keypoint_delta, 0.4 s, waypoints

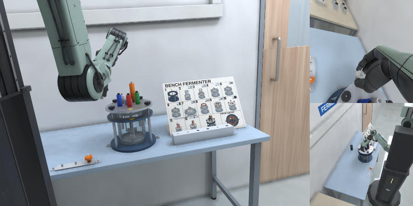R -264 161 909, -1 100 0, -84 -1 55, 22, tips 20 35 148, 31 75 150, 9 77 150, -13 51 68. Base. Camera 439, -2 24 97, 100 8 0

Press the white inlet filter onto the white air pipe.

R562484560488500508513501491t503532488i497483494m499484493r500500500
